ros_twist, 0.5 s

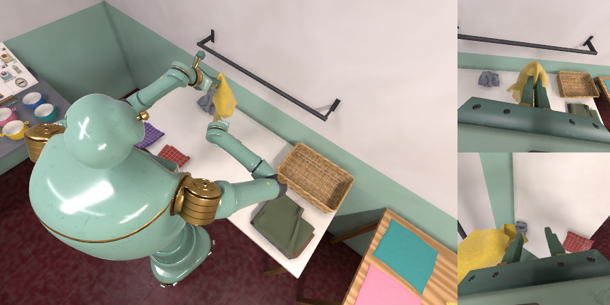R 439 -164 423, 57 5 -82, -82 -7 -57, 44. L 560 -78 614, 71 -40 -58, -50 -87 -1, 5. Base. Camera -147 -349 1288, 50 13 -86, 34 -94 6

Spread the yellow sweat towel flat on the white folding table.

right_twist: {linear: {x: 0.000, y: 0.000, z: 0.000}, angular: {x: 0.00, y: 0.00, z: 0.00}}
right_gripper: {position: 0.044}
left_twist: {linear: {x: 0.000, y: 0.000, z: 0.000}, angular: {x: 0.00, y: 0.00, z: 0.00}}
left_gripper: {position: 0.000}
cmd_vel: {linear: {x: 0.000, y: 0.000}, angular: {z: 0.000}}
